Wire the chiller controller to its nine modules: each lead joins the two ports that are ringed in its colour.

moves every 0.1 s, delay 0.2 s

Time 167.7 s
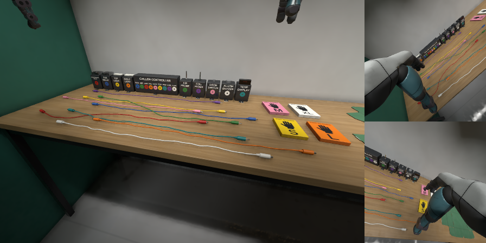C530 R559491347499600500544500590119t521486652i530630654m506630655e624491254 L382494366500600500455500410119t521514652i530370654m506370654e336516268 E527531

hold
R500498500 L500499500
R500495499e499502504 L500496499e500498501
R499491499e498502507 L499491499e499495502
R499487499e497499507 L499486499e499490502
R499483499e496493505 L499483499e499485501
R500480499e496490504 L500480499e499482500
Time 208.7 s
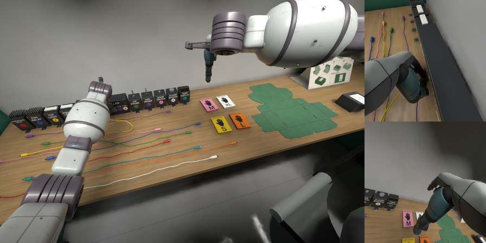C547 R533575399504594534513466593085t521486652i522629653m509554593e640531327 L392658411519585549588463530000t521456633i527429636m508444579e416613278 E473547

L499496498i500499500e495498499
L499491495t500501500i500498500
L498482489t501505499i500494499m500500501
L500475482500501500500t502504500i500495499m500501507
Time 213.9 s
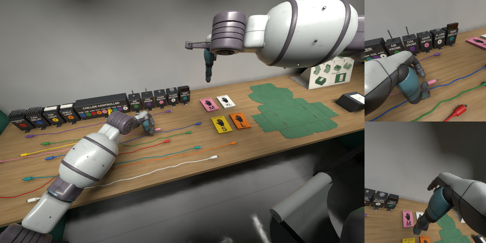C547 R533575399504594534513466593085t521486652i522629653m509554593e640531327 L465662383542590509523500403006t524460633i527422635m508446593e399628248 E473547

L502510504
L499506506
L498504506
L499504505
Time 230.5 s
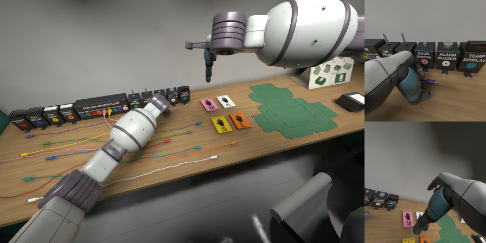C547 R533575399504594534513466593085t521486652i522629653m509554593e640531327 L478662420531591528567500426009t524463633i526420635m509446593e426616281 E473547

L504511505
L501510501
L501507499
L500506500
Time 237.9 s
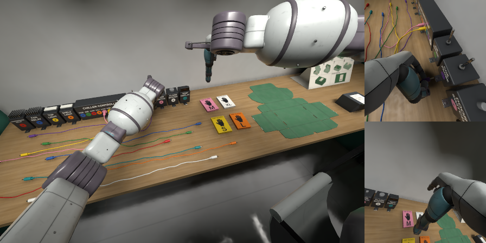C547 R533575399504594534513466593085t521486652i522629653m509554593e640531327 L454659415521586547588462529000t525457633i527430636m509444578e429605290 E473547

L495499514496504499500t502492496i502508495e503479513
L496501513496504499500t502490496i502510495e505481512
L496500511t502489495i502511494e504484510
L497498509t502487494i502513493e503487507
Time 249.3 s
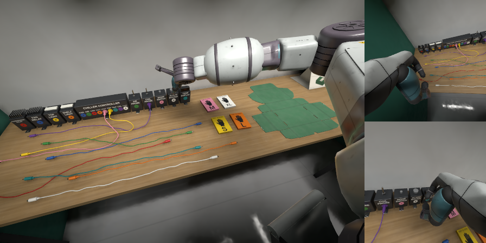C547 R495616414474594520531489595006t524540633i526577635m509554593e610541349 L362557277521598495561483423006t524461633i526422635m509446593e350539153 E473547

B514510552
B516512562
B518514570
B519515576
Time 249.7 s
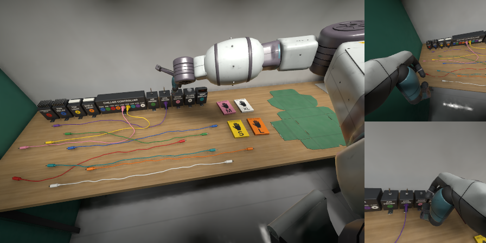C547 R495617414474595519531489595006t524540633i526577635m509554593e614540346 L362557277521598495561483423006t524461633i526422635m509446593e350539155 E473547

B520516580
B519516580
B519515577
B518514572
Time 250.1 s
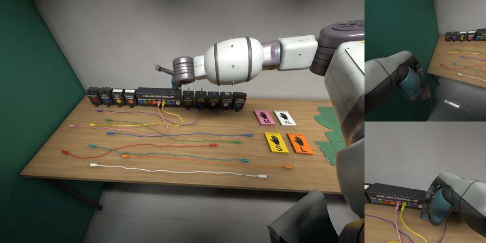C547 R495616414474595519531489595006t524540633i526577635m509554593e609540349 L362557277521598495561483423006t524461633i526422635m509446593e351539151 E473547

B516512565
B514511556
B511508544
B508506531
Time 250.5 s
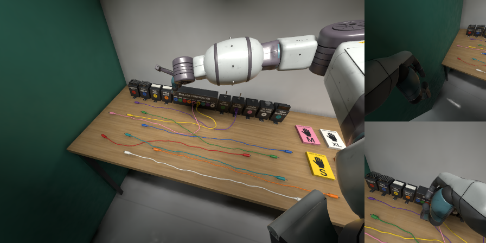C547 R495617414474595519531489595006t524540633i526577635m509554593e609540349 L363558277522597495561483423006t524461633i526422635m509446593e351539151 E473547

B504503517
hold
hold
hold
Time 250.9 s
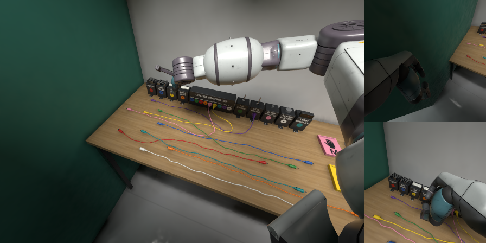C547 R495616414474595520531489594006t524540633i526577635m509554593e609540350 L363558277522597495561483422006t524461633i526422635m509446593e351539151 E473547

hold
hold
hold
hold
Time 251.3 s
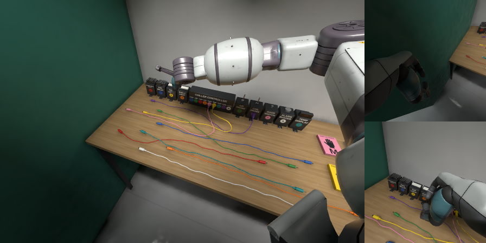C547 R495616414474595520531489595006t524540633i526577635m509554593e609541350 L362557277521598495561483423006t524461633i526422635m509446593e350539151 E473547

hold
hold
R493508503499500502500
R485518506498501504500
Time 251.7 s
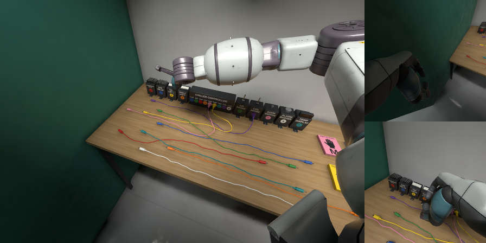C547 R494616414474594520531489595006t524540633i526577635m509554593e609541350 L362557277521598495561483423006t524461633i526422635m509446593e350539151 E473547

R475531509497502506500
R470538512497502508500
R470543512497502508500
R474543510498501507500e473522509
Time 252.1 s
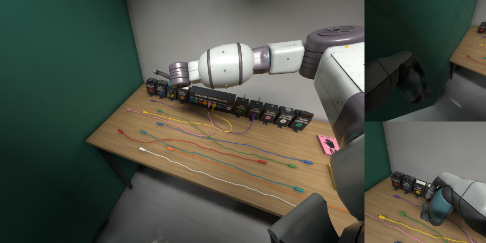C547 R486627417467593517533495594006t524540633i526577635m509554593e601546353 L363557277521598495561483423006t524461633i526422635m509446593e351539151 E473547

R479543507499501505500e475520507
R484543505499501503500
R489541504
R493540503
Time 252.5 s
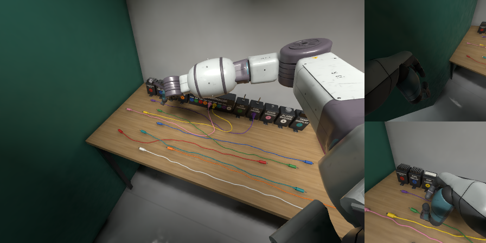C547 R476647421461591514535500594006t524540633i526577635m509554593e591555356 L362557277521598495561483423006t524461633i526422635m509446593e350539151 E473547

R495533502
R497524501
R498512500
hold
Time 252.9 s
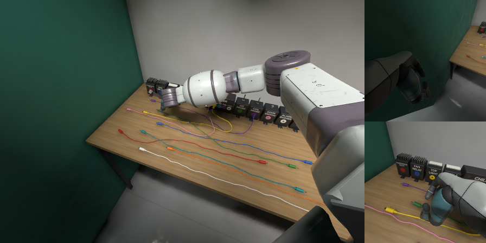C547 R474659421461591515535500594006t524540633i526577635m509554593e586563356 L363557277521598495561483423006t524461633i526422635m509446593e351539151 E473547

hold
R500500500
R499501501
R492506504500505500500
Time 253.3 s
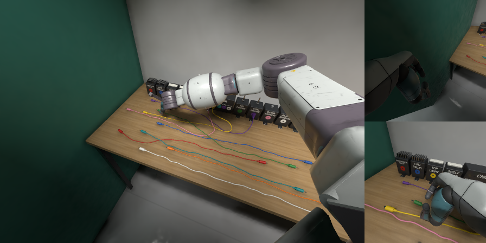C547 R474659421461591515535500594006t524540633i526577635m509554593e585564356 L362557277521598495561483423006t524461633i526422635m509446593e350539151 E473547

R486511506500510500500
R484515506500510500500
R489515505500507500500e477509502
R495514503500504500500e486506501
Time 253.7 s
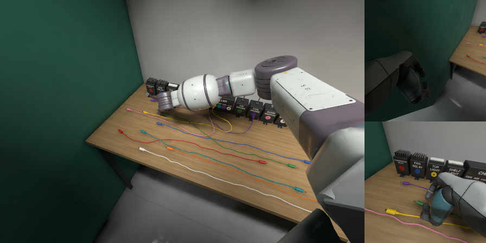C547 R469664424462591519545500589006t524540633i526577635m509554593e578567357 L363558277521598495561483423006t524461633i526422635m509446593e351539151 E473547

R499511501
R501508499
hold
Ri500501500
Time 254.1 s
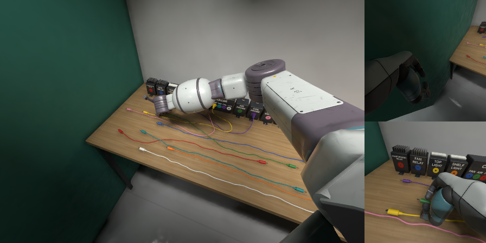C547 R468667424463591520547500588005t525540633i526577635m509554593e573569358 L362557277521598495561483423006t524461633i526422635m509446593e350539152 E473547

Rt499499501
Rt499502501i500499500
Rt499504501i500496501
hold
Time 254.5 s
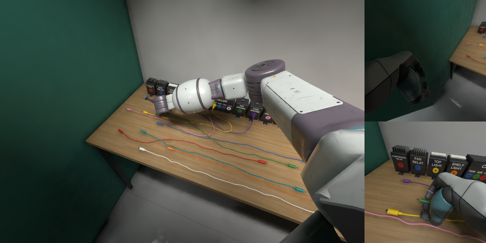C547 R468667424463591520547500588005t525541633i526577635m509554593e573569358 L362557277521598495561483423006t524461633i526422635m509446593e350539152 E473547

Ri500495500
Rt499498500i500499499
Rt500503499i501496498m500500498
Rt500507497i501492496m500499496
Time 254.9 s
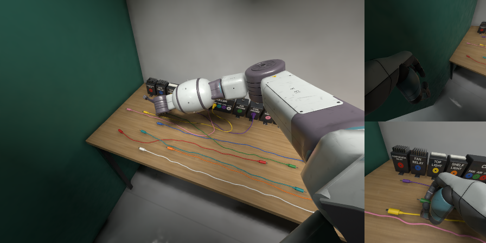C547 R468667424463591520547500588001t525543633i527573636m509554593e573569358 L362557277521598495561483423006t524461633i526422635m509446593e350539152 E473547

Rt501511496i502489495
Rm500500496
Rm500500496
Rm500500496
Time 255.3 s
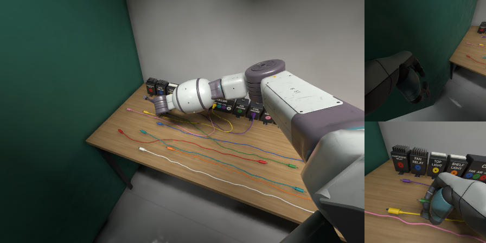C547 R468667424463591520547500588000t525543632i527571634m509554589e573569358 L362557277521598495561483423006t524461633i526422635m509446593e350539152 E473547

Rm500500496
Rm500500496
hold
R501502501t501510496m500500496
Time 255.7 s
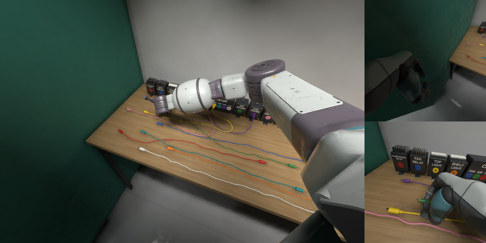C547 R468667424463591520547500588000t525544632i527571635m509554583e573569358 L362557277521598495561483423006t524461633i526422635m509446593e350539152 E473547

R501498501
R501492501
R500483501t501509496i502492496m500502498
R500477500t500505498i501495498
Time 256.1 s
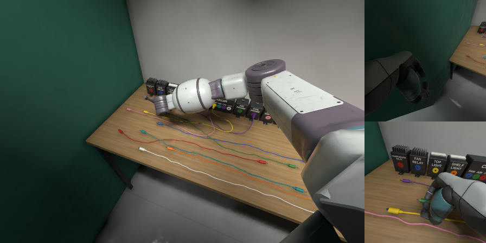C547 R468666424463591520547500588000t525544632i527571635m509554580e574569357 L363557277521598495561483423006t524461633i526422635m509446593e351539151 E473547

R500472500t500504499i501496499
R500473500
R500482500
R500493500
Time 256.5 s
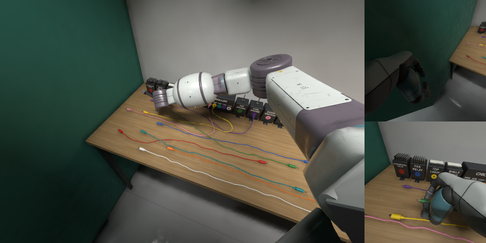C547 R468656424463591520547500588000t524544633i528571636m509556578e577564358 L363557277521598495561483423006t524461633i526422635m509446593e350539151 E473547

hold
hold
hold
hold
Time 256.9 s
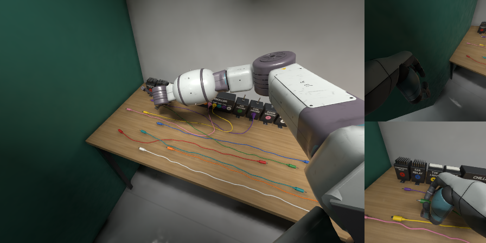C547 R468654424463591520547500588000t524543633i528571636m509556578e577563358 L363557277521598495561483423006t524461633i526422635m509446593e351539151 E473547

R508493497500503501500
R516484494500506502500
R527472491499510503500e525485497
R534464488498513503500t501506498i500494497
R538460487498514503500t501507497i501493496
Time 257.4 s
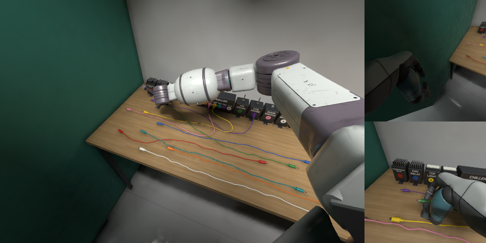C547 R472650423462590522552501585000t524543633i528571636m509556578e583560357 L363557277522598495561483423006t524461633i526422635m509446593e351539151 E473547

R538461487498514503500t501508496i501492495
R537461488497515503500t502509496i502491495
R538461487497515503500t502510495i502490495
R538461487498515503500t502511495e531483489
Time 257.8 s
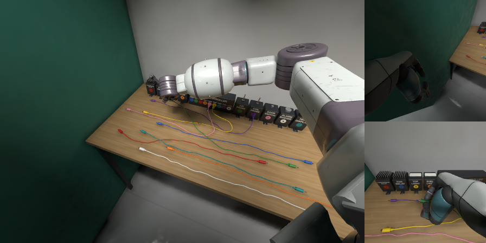C547 R487633418462588528568506573000t524544633i527571635m509556578e597553354 L362557277522598495561483423006t524461633i526422635m509446593e350539151 E473547

R540463486498515504500e530483488
R542465486498516504500
R545470485497516504500
R547475484498517504500
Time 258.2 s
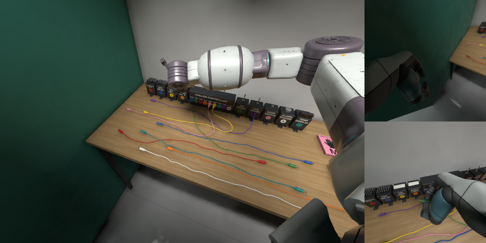C547 R504618412464587533581512557000t524544633i528571635m509556578e610547349 L363557277522598495561483423006t524461633i526422635m509446593e351539151 E473547

R550483482498518504500
R551493482498518503500
R552501482499517503500
R551511482499516504500e533501475
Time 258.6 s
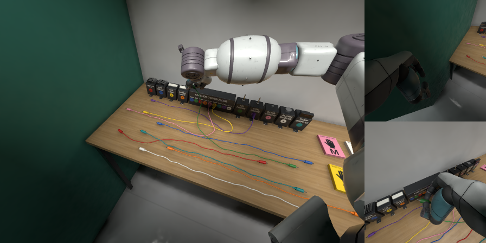C547 R526608405468585541592519533000t524544633i528571635m509556578e624545341 L363557277522598495561483423006t524461633i526422635m509446593e351539151 E473547

R550519482500515504500e531503474
R547526484500514503500e527504476
R545531485500513502500t501508497i501493497
R542535485500512502500t500505498i500496498
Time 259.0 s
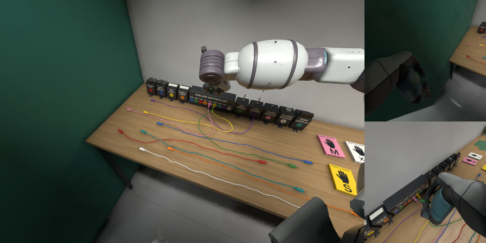C547 R546615398473583548596524513000t524544633i528571635m509556578e637547330 L362557277522598495561483422006t524461633i526422635m509446593e350539151 E473547

R540536486501512503500
R539537486501511503500t501505498
R539538485501511502500i501495498
R539538486500511502500
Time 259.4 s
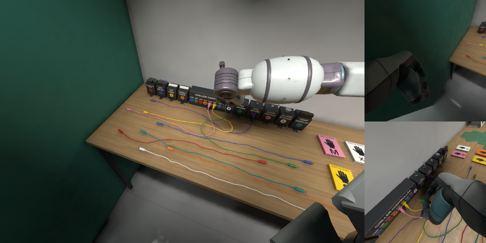C547 R561628393477582553596528499000t524544633i527572635m509556578e646549321 L362557277522598495561483423006t524461633i526422635m509446593e351539151 E473547

R538538488500512503500
R533538496498513504500i501494497
R528539505496514505500t501507497i501493497
R519536516493514506500t501508496i501492496
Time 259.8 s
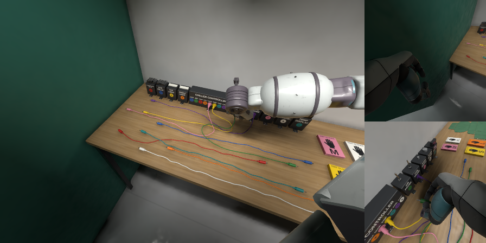C547 R577643388483581557593531483000t524544633i527572636m509556578e651551315 L362557277521598495561483423006t524461633i526422635m509446593e350539151 E473547

R513530523492514507500t502509496i502491496e488502515
R509517524493511506500t502510495i502490495e489502513
R507505519495507504500t502511495e493500508
R505501511
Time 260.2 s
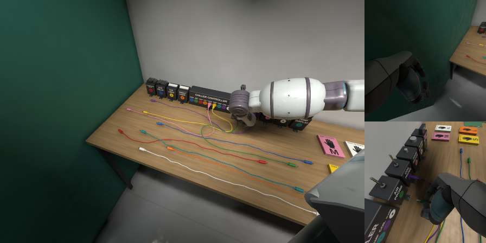C547 R585657394487584552585537462000t524544633i527571635m509556578e648552319 L363557277521598495561483423006t524461633i526422635m509446593e350539151 E473547

R503499506
R501500503t501508496i501493496
Rt501505498i501496498
R500500502
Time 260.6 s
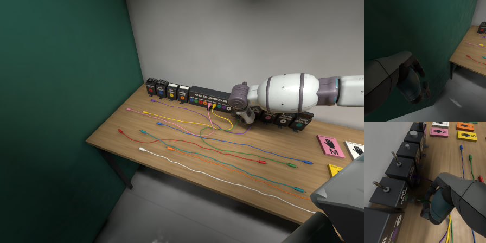C547 R587658399487586550582538458000t524544633i527571635m509556578e647553321 L362558277521598495561483423006t524461633i526422635m509446593e350539152 E473547

hold
hold
hold
hold
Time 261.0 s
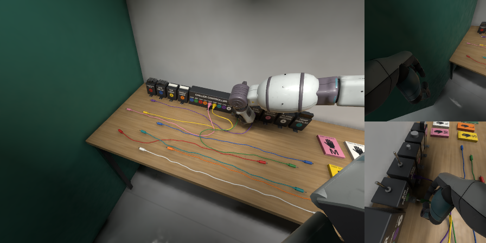C547 R587658399487586550583537458000t524544633i528571636m509556578e647553320 L362558277521598495561483423006t524461633i526422635m509446593e350539151 E473547

R502500505
R505500509
R506500512499501500500
R506500511
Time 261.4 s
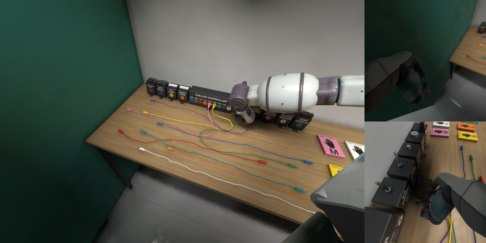C547 R587658401487586550583537458000t524544633i528571636m509556578e646553321 L362558277521598495561483423006t524461633i526422635m509446593e351539151 E473547

R505499511
R504499508
R502499507
R502500505
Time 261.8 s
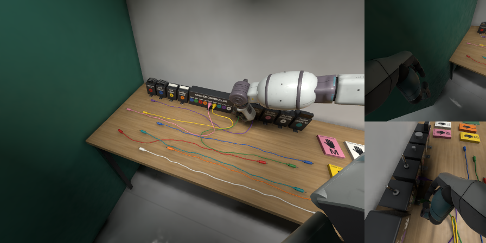C547 R589658405487586549582537457000t524544633i528571636m509556578e646553322 L362558277521598495561483423006t524461633i526422635m509446593e350539151 E473547

R501500503
hold
hold
R501500501t501506497i501494497m500500501
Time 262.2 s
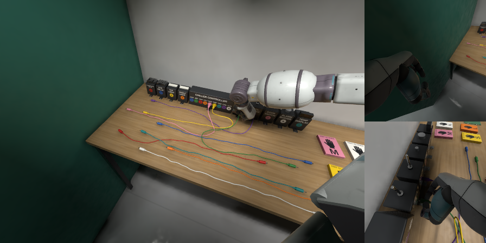C547 R590658407487586549582537457000t524544633i528571636m509556578e645553322 L362558277521598495561483423006t524461633i526422635m509446593e350539151 E473547

R501500502t501510495i501490495
R501500503t502512494i502488494
R501500504t502513494
Rt503514493i503487493
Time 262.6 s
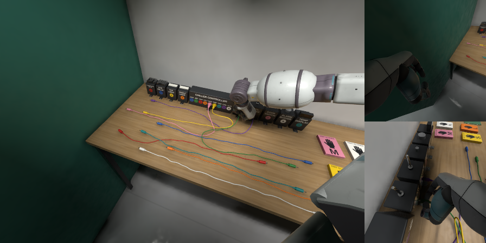C547 R590658407487586549582537457000t524544633i527571635m509556579e645553322 L362558277521598495561483423006t524461633i526422635m509446593e351539151 E473547

Rt503517491i503484491
R501500502t504519490i503481489m500500499
Rt504522487i504479487
R501500502t505525485i506476484
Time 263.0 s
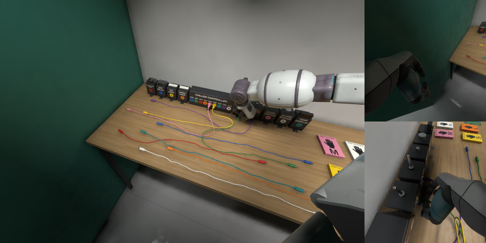C547 R590658408487586549582537457000t524545633i527571635m509556579e645553323 L362558277521598495561483423006t524461633i526422635m509446593e351539152 E473547

R503500505t505527484i506475483
R504500508
R504500509
R504500510
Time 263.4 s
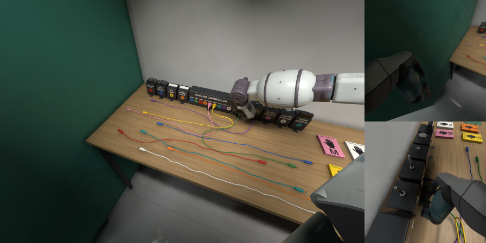C547 R591658409487586549582537457000t523545633i527571636m509556578e645553323 L362558277521598495561483423006t524461633i526422635m509446593e351539151 E473547

R505500510
R505499508
R504499507
hold
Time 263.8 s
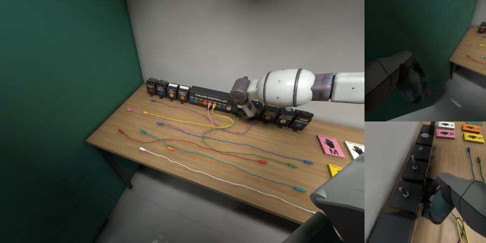C547 R592658411487586549582537457000t522545633i527571636m509556578e645554324 L363558277522598495561483423006t524461633i526422635m509446593e351539152 E473547

R503500507
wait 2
R502500503t503514493i503486492
R501500500t501500500i500499500
R501500500t500499500i500501500
R501499500
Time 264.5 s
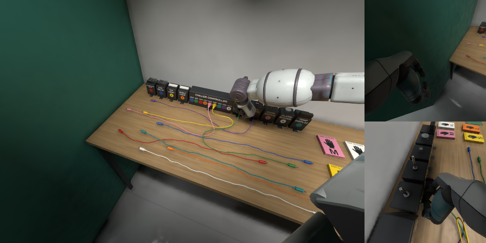C547 R592658411487586550582537457000t522545633i527571636m509556578e645554323 L362558277522598495561483423006t524461633i526422635m509446593e351539152 E473547

R501496498t500499500i500501500
R501491494i500501500
R500483488t500495499i499505499m500500501
R497474483t501496500m500499506
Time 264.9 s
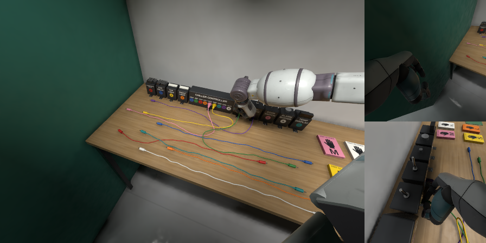C547 R592657410487586549582537457000t521544633i527573636m509556578e645553322 L362558277521598495561483423006t524461633i526422635m509446593e351539151 E473547

R487467476500499500500t502497500m500500507
R476464473501497499500i500501500m500500507
R461472481501492498500m500500507
R449483494501488497500t501500500m500499506e483500520
